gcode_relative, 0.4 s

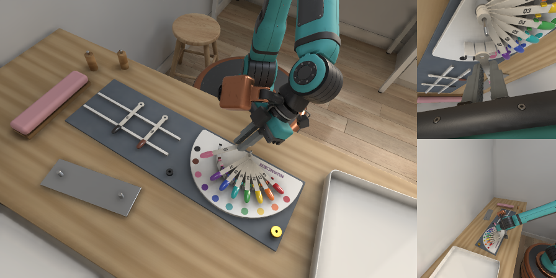R 594 -47 105, 31 -50 -81, 85 52 0, 11. Camera 959 -97 653, -55 -5 -84, -20 98 7

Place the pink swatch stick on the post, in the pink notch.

G91 G1 X1.0 Y3.9 Z-3.6 A0.0 B0.0 C0.0 S7.1
